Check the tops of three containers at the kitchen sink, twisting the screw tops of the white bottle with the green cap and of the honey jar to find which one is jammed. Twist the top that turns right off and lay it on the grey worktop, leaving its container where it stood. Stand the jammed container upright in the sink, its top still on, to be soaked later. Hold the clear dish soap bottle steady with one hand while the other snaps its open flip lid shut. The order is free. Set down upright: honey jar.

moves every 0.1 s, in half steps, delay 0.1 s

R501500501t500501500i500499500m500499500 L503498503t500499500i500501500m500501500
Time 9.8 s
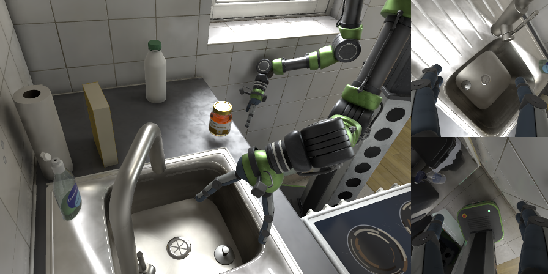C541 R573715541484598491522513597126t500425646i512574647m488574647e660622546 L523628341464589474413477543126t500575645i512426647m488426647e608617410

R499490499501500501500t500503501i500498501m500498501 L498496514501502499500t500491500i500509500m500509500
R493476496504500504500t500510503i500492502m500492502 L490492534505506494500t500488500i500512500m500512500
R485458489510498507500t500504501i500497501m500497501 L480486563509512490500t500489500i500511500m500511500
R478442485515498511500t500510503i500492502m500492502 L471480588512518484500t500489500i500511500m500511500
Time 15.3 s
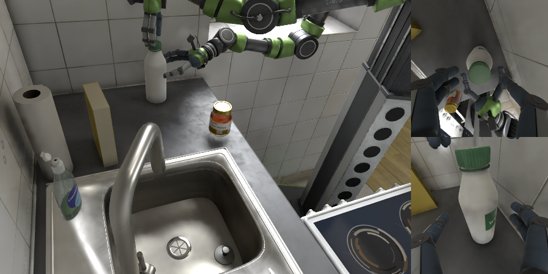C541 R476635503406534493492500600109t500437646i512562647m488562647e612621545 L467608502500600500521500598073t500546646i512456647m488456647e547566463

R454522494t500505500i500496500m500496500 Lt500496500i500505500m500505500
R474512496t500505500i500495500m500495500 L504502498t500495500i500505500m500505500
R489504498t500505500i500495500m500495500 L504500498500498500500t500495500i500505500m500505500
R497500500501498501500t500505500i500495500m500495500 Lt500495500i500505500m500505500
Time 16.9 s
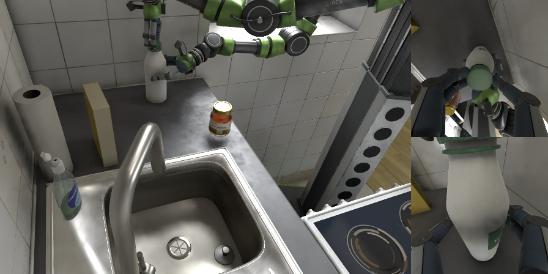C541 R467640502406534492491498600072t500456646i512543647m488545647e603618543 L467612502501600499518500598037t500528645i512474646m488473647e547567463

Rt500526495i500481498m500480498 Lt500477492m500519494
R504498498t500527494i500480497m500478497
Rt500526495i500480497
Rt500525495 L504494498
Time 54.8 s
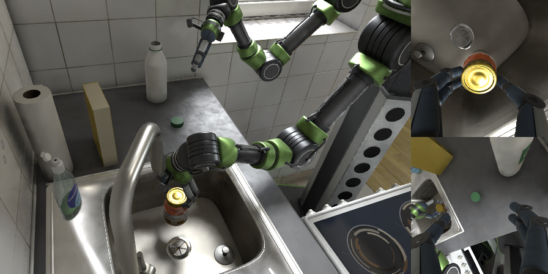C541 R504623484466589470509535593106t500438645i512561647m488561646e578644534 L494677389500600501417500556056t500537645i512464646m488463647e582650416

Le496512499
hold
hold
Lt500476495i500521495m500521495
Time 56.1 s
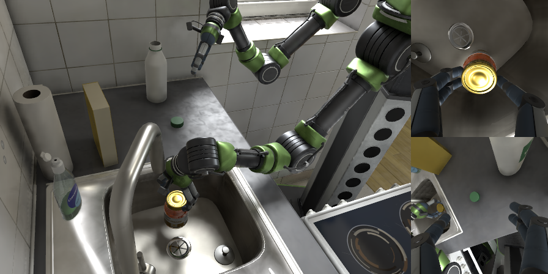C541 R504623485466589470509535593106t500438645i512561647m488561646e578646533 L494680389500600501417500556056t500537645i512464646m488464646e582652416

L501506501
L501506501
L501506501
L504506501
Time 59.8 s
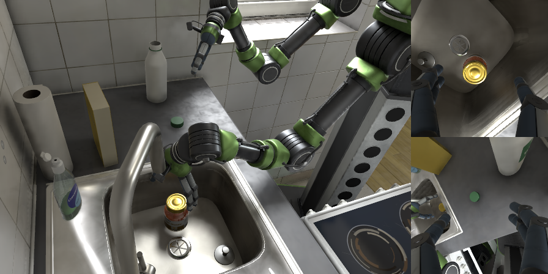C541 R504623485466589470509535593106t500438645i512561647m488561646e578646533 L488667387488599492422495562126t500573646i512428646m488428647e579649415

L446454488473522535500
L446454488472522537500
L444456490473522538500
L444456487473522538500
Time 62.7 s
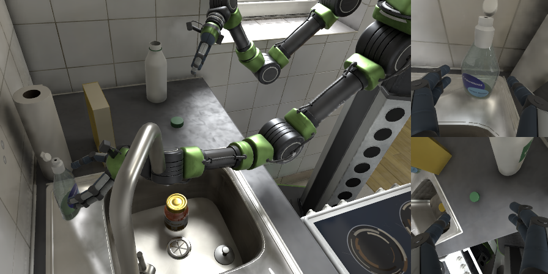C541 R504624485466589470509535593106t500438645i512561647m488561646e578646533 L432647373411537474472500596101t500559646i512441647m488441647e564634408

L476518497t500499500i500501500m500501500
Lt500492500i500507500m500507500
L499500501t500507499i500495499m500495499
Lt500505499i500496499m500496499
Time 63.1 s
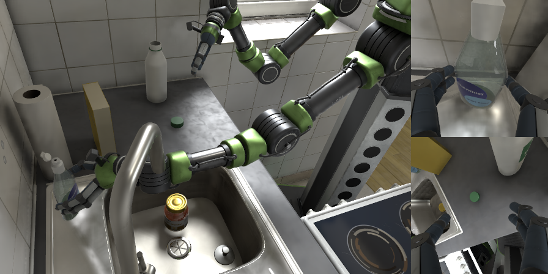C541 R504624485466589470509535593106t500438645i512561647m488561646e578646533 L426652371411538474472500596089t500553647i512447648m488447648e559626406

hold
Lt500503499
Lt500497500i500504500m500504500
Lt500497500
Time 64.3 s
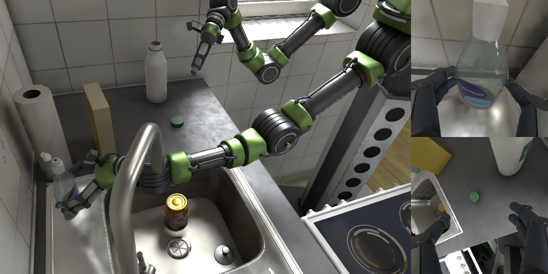C541 R504623485466589470509535593106t500438645i512561647m488561646e578646533 L426652371411537473471499596077t500548646i512454647m488454647e559625406

Lt500496500i500505500m500505500
Lt500496500i500505500m500505500
Lt500496500i500505500m500505500
Lt500500499i500501500m500501500
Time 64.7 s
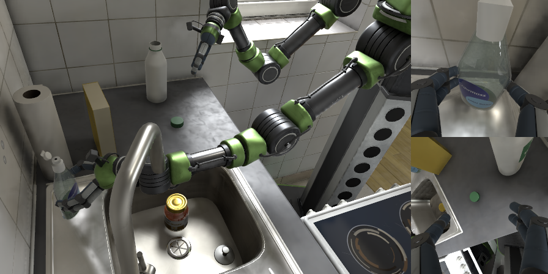C541 R504623485466589470509535593106t500438645i512561647m488561646e578646533 L426652371411537473471499596070t500545646i512458647m488457647e559626406

Lt500493499i500505499m500505499
Lt500486498i500510499m500510499
Lt500481497i500514498m500514498
Lt500483498
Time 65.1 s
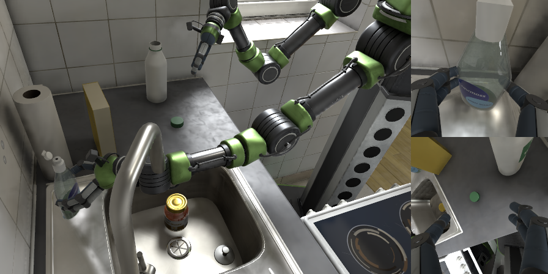C541 R504623485466589470509535593106t500438645i512561647m488561646e578646533 L426651371411537473471499596066t500542645i512459647m488458647e559626406

Lt500482498i500517498m500517498
hold
hold
R494492500 L509476505
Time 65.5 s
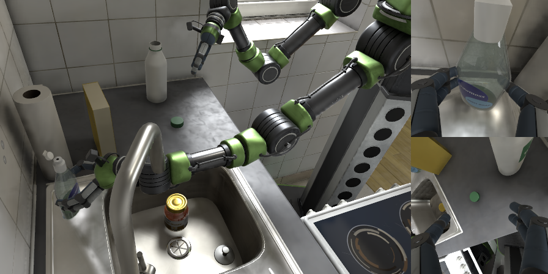C541 R504623485466589470509535593106t500438645i512561647m488561646e578646533 L426651371411537473471499596066t500541644i512459647m488458647e559625406

R486486498499502499500 L517456511497502500500
R476480494 L539444522492506500500
R469474493497502497500 L564448537483512501500
R461468489498502496500 L586458546477514501500
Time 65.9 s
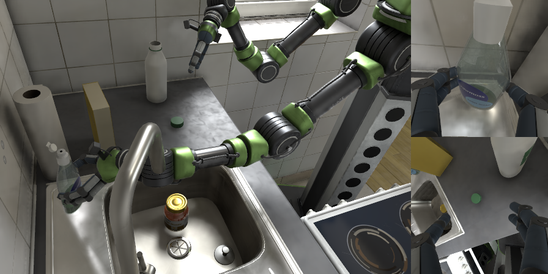C541 R501622484466589470510535593106t500438645i512561647m488561646e576644533 L429646373411537474473501596065t500541644i512459647m488458647e561629407

R454464488498502496500 L596464552475516501500
R448460485498504496500 L597468556475518501500
R444458484497504494500 L596472558477520501500
R443458483496504496500 L592476565480522501500
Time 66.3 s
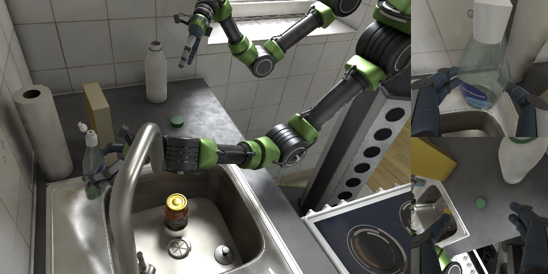C541 R492615481469590470513536593106t500438645i512561647m488561646e568635531 L445640382408533478483516597065t500541644i512459647m488458647e574645413

R441458481496504496500 L588482570484522499500
R440462480497502497500 L583488578490524499500
R440464477497500497500 L575494584496528499500
R441472470499496499500 L565500592503530497500
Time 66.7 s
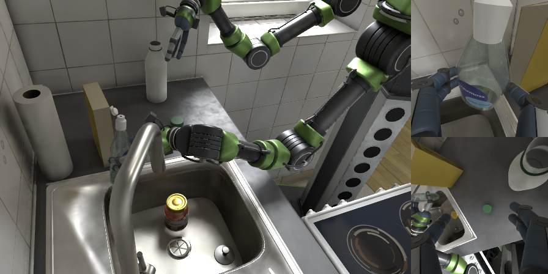C541 R481609477471590468515537592106t500438645i512561647m488561646e561625529 L459638394406532488495523597065t500541644i512459647m488458647e583653417

R443482464500494500500 L555506597507532495500
R447494457500490503500 L549512601514532494500
R453504454500488506500 L542518603517532494500
R461512454500486506500 L539518603520532493500
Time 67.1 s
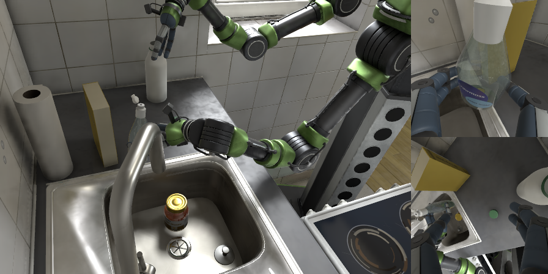C541 R473608471472590467511537592106t500438645i512561647m488561646e557617527 L466639408406534504511518598065t500541644i512459647m488458647e586656420

R468518455502484507500 L536520603521534492500
R475522459502484507500 L534520602521534492500
R481524464502484507500 L533524598521532492500
R486522468502486507500 L528532582517526494500
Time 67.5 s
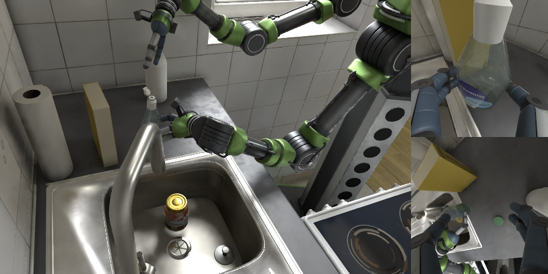C541 R467611463472590466501536593106t500438645i512561647m488561646e555609523 L472644427411537527531505595065t500541644i512459647m488458647e589658424

R490520472502488507500 L521538563513520495500
R493516478500490506500 L514540538
R496514483502492504500 L509536519
R499508489 L505524510
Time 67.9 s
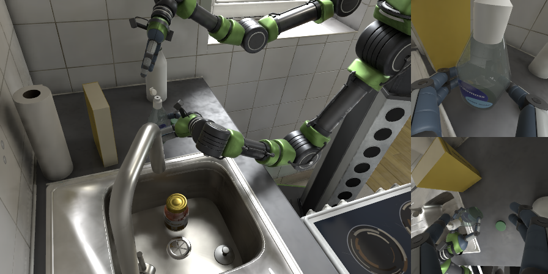C541 R465615459472589465494535594106t500438645i512561647m488561646e554607521 L475650435415537537539499592065t500541644i512459647m488458647e592660426

R501504496
hold
R503498503499500501500
hold
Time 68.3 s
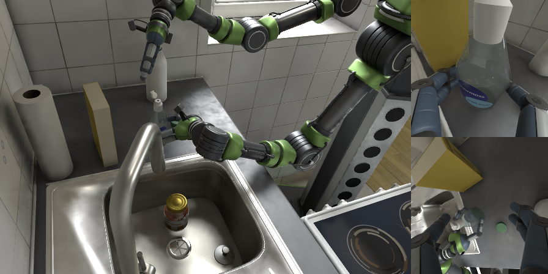C541 R465615458472589465493534594106t500438645i512561647m488561646e554606521 L475652435415537537539499592065t500541644i512459647m488458647e592660427

hold
hold
hold
hold
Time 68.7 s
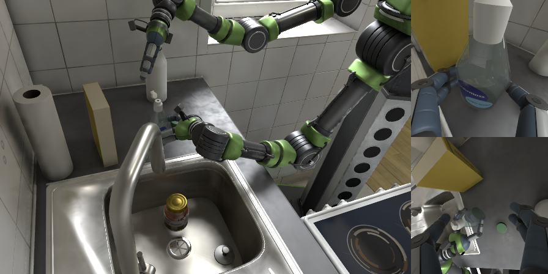C541 R465615458471589465492535593106t500438645i512561647m488561646e554606521 L475652435415537537539499592065t500541644i512459647m488458647e592660427

L501498501
hold
hold
hold
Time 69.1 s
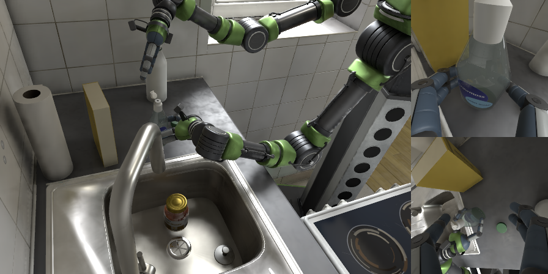C541 R465615458471589465492535593106t500438645i512561647m488561646e554607521 L475652435415537537539499592065t500541644i512459647m488458647e592660427

R506512503
R509528502
R511540502
R510544501
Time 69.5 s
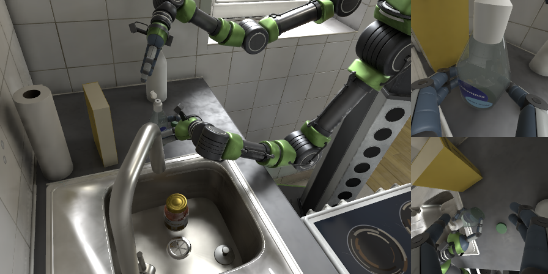C541 R465618458471589465492535593106t500438645i512561647m488561646e555608521 L475652435415537537539499592065t500541644i512459647m488458647e592660426

R511544499
R511542497
R518524489
R526506483
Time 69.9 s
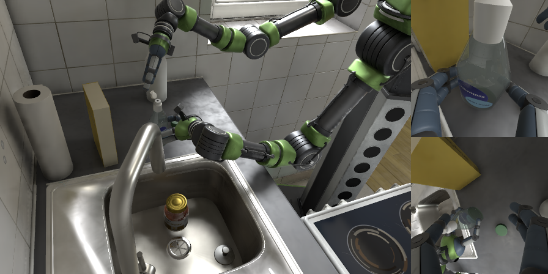C541 R467626457471589465492535593106t500438645i512561647m488561646e557614521 L475652435415537537539499592065t500541644i512459647m488458647e592660426

R530484479500500500500
R532476477
R533474476
R536480473 L501498501
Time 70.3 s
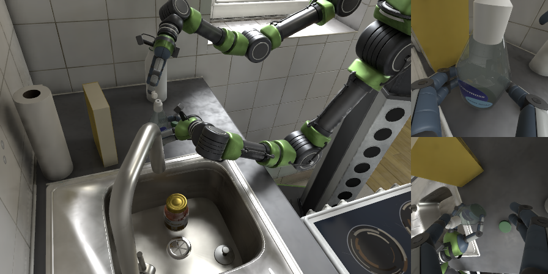C541 R471623453471589465492535593106t500438645i512561647m488561646e559616519 L475652435415537537539499592065t500541644i512459647m488458647e592660426

R534492474
R533502476
R523510483
R515516492
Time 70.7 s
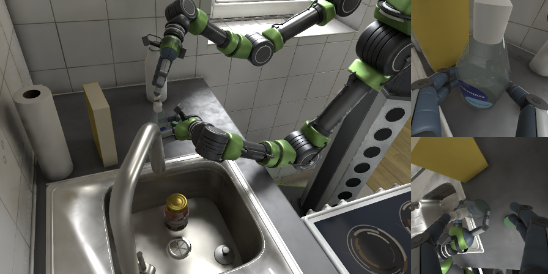C541 R476623449472589465492535593106t500438645i512561647m488561646e561618517 L475652435415537537539499592065t500541644i512459647m488458647e592660426

R507518498
R504518501
R503520503
R503522503
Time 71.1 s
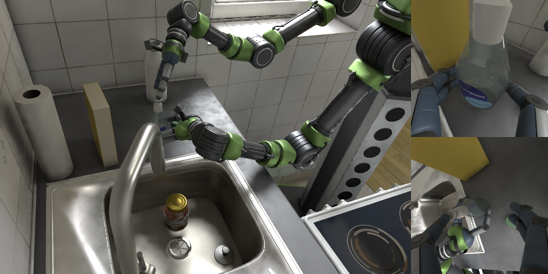C541 R477625448471589464492535593108t500436645i512561647m488561646e562620517 L475652435415537537539499592065t500541644i512459647m488458647e592660426

R503522503
Rt500504502
Rt500506502
Rt500508502
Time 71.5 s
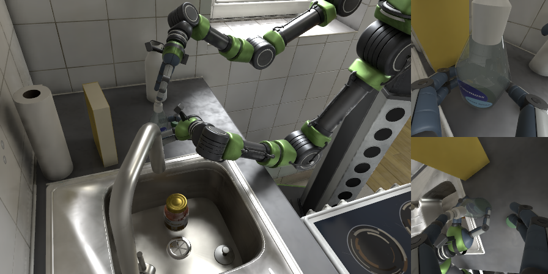C541 R477626448471588463492537593111t500433644i512561647m488561646e563621517 L475652435415537537539498592065t500541644i512459647m488458647e592660426

Rt500509502
Rt500509503
R501512501t500509503
R501500501t500510503
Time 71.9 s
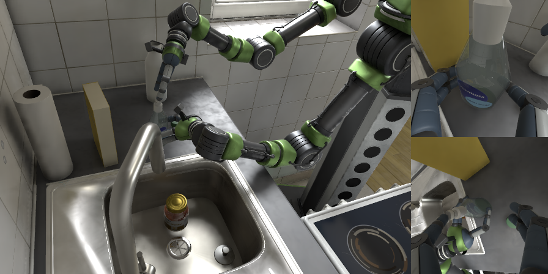C541 R477626448471588462492537592109t500435645i512561647m488561646e563621517 L475652435415537537539499592065t500541645i512459647m488458647e592660426

R501480501
R512458508t500510502
R532438516
R558430528t500501500
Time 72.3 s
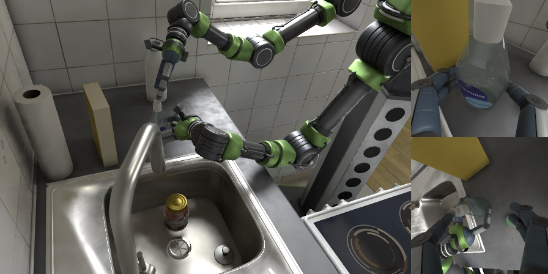C541 R478622449472589464492535593100t500444647i512561647m488561646e562620517 L474652435415537537539499592065t500541645i512459647m488458647e592660426

R581440539t500495499
R590456544t500494498 L504486498
R590468544t500495499 L500466492499498501500
R580476540 L490454472497492503500
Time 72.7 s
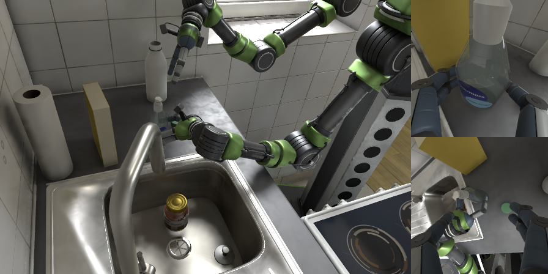C541 R491613455471589464492535593105t500439646i512561647m488561646e566626518 L475650435415537537539499592065t500541645i512459647m488458647e592660426

R567480534 L479458443492482506500
R548486525 L471470416488474508500
R528490514 L466482401485468508500
L463486396485466508500
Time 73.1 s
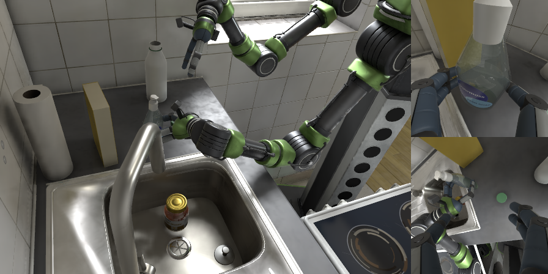C541 R499611459471589465492535593106t500438646i512561647m488561646e568630519 L470645423410536524528505596065t500541645i512459647m488458647e589658423

L461490394485466508500
L460492396485466508500
L457490396486466509500
L451492399488466508500
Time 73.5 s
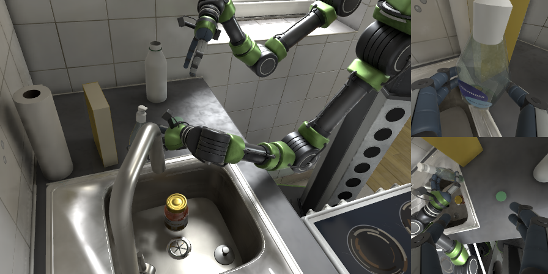C541 R500611459472589465492535593106t500438646i512561647m488561646e568630520 L463644405406533504509514599065t500541645i512459647m488458647e586656420

L445494403492468506500
L434496410497470503500
L425498416504472501500
L416500423511474499500
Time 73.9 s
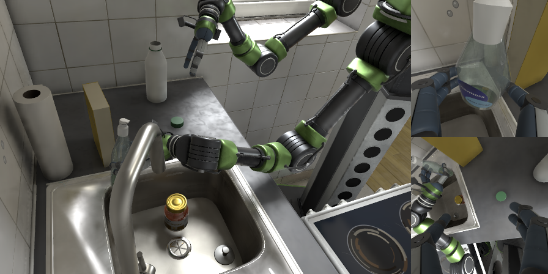C541 R500610459472589465492535593106t500438646i512561647m488561646e568630520 L454643391405531489494517598065t500541645i512459647m488458647e582652417

L409502431515476498500
L405502438518476498500
L403502444520478496500
L409510452520480496500
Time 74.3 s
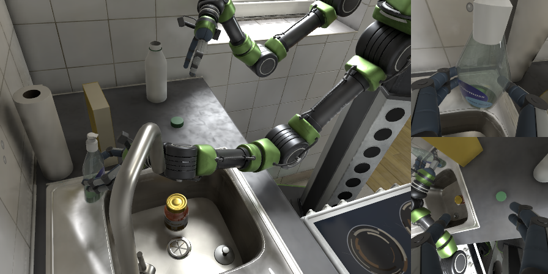C541 R500611459472589465492535593106t500438646i512561647m488561646e568630520 L439644378408533479480509598065t500541645i512459647m488458647e572643411

L422520461518484498500
L448530474513488498500
L471534487
L491528498504496498500
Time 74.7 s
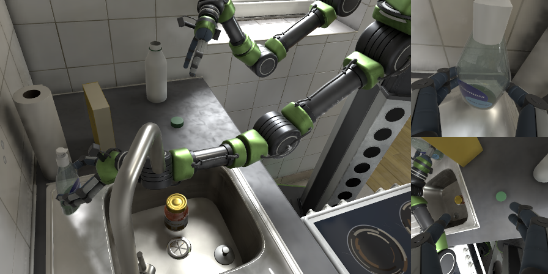C541 R500611459472589465492535593106t500438646i512561647m488561646e568630520 L426649371411537474472500596065t500541645i512459647m488458647e559626406

hold
hold
hold
hold
hold
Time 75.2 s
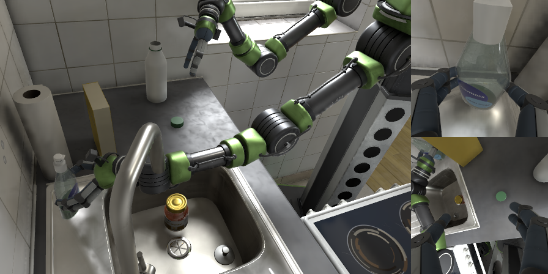C541 R500611459472589465492535593106t500438646i512561647m488561646e568630520 L425651371411537473471499596065t500541645i512459647m488458647e559625406

hold
hold
L504496504
hold
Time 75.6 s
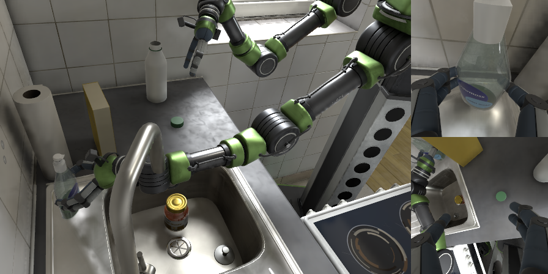C541 R500611459472589465492535593106t500438646i512561647m488561646e568630520 L425651371411537473471499596065t500541645i512459647m488458647e559625406

hold
hold
Lt500492500i500509499m500509499
Lt500499500i500500501m500500501
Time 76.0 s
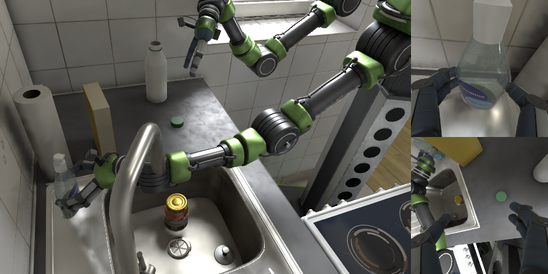C541 R500611459472589465492535593106t500438646i512561647m488561646e568630520 L425651371411537473471499596065t500541645i512459647m488458647e559625406

Lt500501500i500498500m500498500
Lt500502500i500497500m500497500
Lt500503500i500497500m500497500
Lt500509500i500493500m500493500
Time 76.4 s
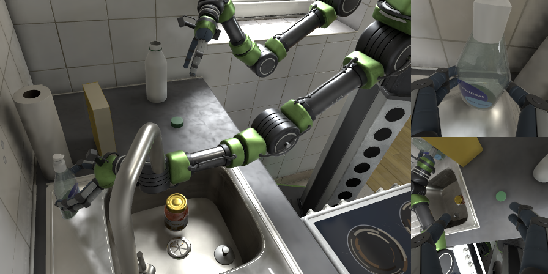C541 R500611459472589465492535593106t500438646i512561647m488561646e568630520 L425651371411537473471499596072t500544645i512456647m488455647e559625406

Lt500516501i500485500m500485500
Lt500520501i500480500m500481500
Lt500521500i500480499m500483500
Li500486499m500487499
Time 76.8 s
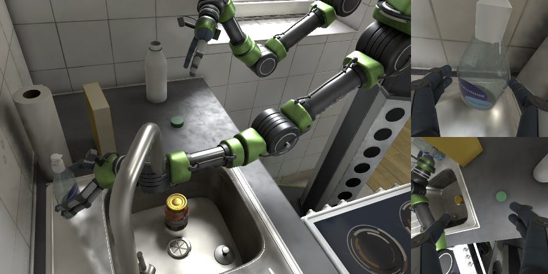C541 R500611459472589465492535593106t500438646i512561647m488561646e568630520 L425651371411537473471499596112t500565646i512436647m488437647e559625406

hold
hold
hold
Lm500499500
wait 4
L513496506
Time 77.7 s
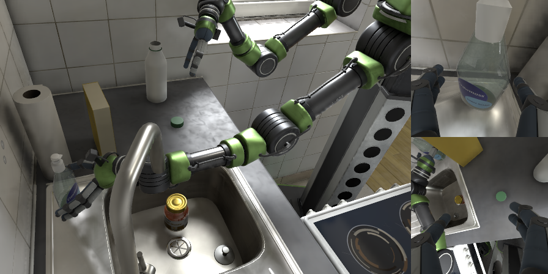C541 R500611459472589465492535593106t500438646i512561647m488561646e568630520 L425651371411537473471499596126t500572645i512429646m488429647e559625406

L529492510
L552488517
L573480524
L589476527
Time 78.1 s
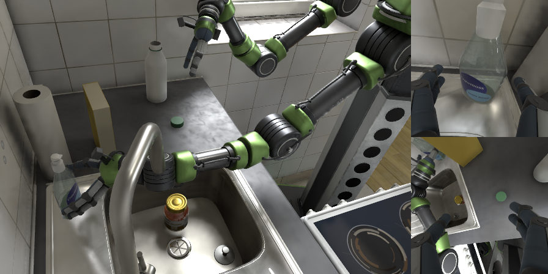C541 R500611459472589465492535593106t500438646i512561647m488561646e568630520 L430651373411538474471499596126t500572645i512429646m488429647e562631408

L595470530
L593466528
L586460527
L575458522
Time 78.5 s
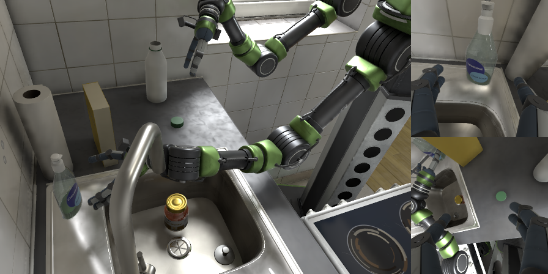C541 R500610459472589465492535593106t500438646i512561647m488561646e568630520 L446645378411537473471499596126t500572645i512429646m488429647e576647413

L559460519
L542470514
L524482509
hold
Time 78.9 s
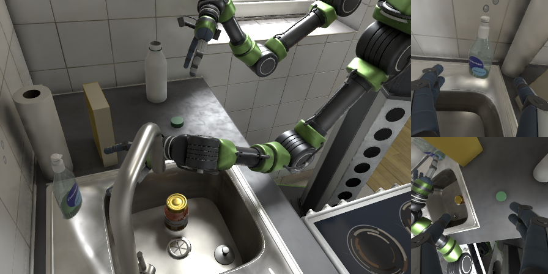C541 R500610459472589465492535593106t500438646i512561647m488561646e568630520 L454641380411537473471499596126t500572645i512429646m488429647e580650415

L506496503
hold
hold
hold
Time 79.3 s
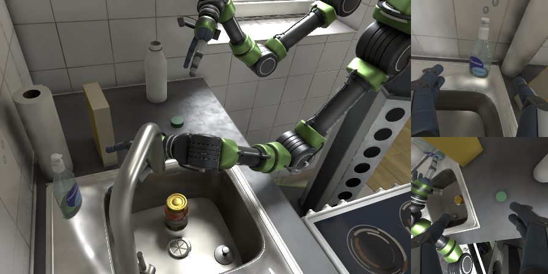C541 R500611459472589465492535593106t500438646i512561647m488561646e568630520 L454640380411537473471499596126t500572645i512429646m488429647e581651415

hold
hold
hold
hold
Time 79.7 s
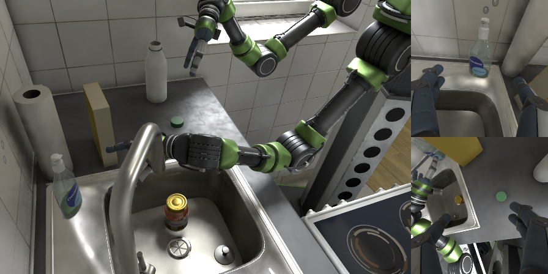C541 R500611459472589465492535593106t500438646i512561647m488561646e568630520 L454640380411537473471499596126t500572645i512429646m488429647e581651415

done
